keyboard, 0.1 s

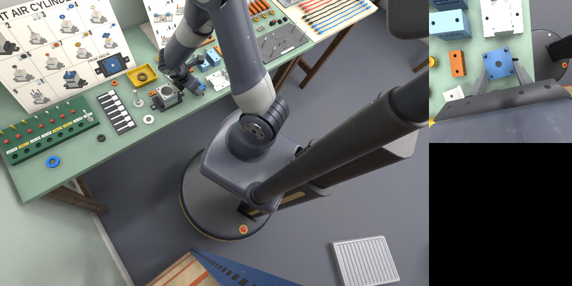R 20 788 574, 37 90 24, 70 -10 -70, 58. Base. Camera 1608, 12 91 39, 99 -13 0

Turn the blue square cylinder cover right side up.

> x10
